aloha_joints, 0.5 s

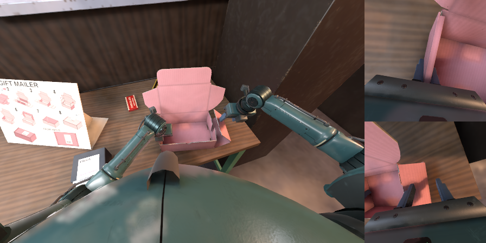R joints 33 48 -44 100 52 -72 35, 501 -257 876, 34 15 -93, 5 -99 -15, 53. L joints 23 6 -41 86 5 -82 40, 491 59 799, 38 0 -92, -1 -100 0, 9. Torso joints 465. Base. Head -5 52. Camera 101 -7 1386, 62 -6 -78, -9 -100 0
[0.399, 0.113, -0.723, 1.504, 0.091, -1.440, 0.707, 0.08, 0.572, 0.840, -0.769, 1.738, 0.902, -1.251, 0.610, 0.48, 0.465, 0.000, 0.000, 0.000, -0.092, 0.902]

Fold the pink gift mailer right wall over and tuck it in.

[0.384, 0.115, -0.738, 1.464, 0.079, -1.375, 0.708, 0.00, 0.660, 0.660, -0.895, 1.766, 0.711, -1.403, 0.812, 0.49, 0.462, 0.000, 0.000, 0.000, -0.092, 0.902]
